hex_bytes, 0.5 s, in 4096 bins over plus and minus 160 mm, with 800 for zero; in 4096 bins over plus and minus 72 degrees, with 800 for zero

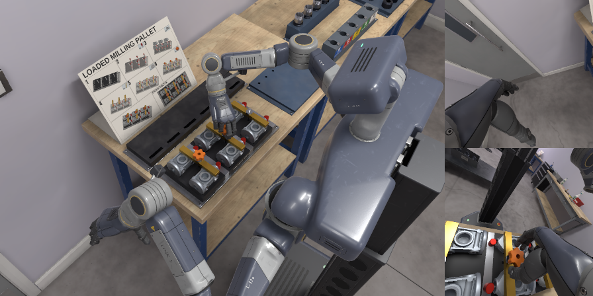R 48 1109 890, 0 100 -1, 36 -1 -93, 44, tips 15 17 124, 24 76 126, 6 76 126, -10 41 66, -21 39 60. L -212 943 413, 7 99 -13, 97 -10 -24, 96, tips 15 12 123, 21 -106 124, 4 -106 125, -13 -107 122, -28 -104 102. Base. Camera 1215, 3 81 59, 100 -3 0

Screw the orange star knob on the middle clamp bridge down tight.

7F58017F97FD7F64328998008008008008008008008008008008008008008008007F57FD805800800800000800800800800800800800800800800800800800800800800800800
